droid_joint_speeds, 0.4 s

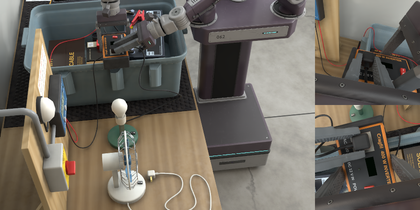R joints 79 23 103 16 53 91, 186 -547 910, 22 0 -97, 1 -100 0, 96. L joints -70 65 50 84 17 89, 234 -536 941, 1 -91 -42, -100 -1 0, 25. Torso joints 566. Camera 1589 -517 2036, -69 6 -72, 11 99 -2

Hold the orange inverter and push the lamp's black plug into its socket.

[0.00, -0.01, 0.01, 0.00, 0.00, 0.00, 0.22, 0.00, -0.05, 0.01, -0.14, 0.01, 0.14, 1.00, 0.000]
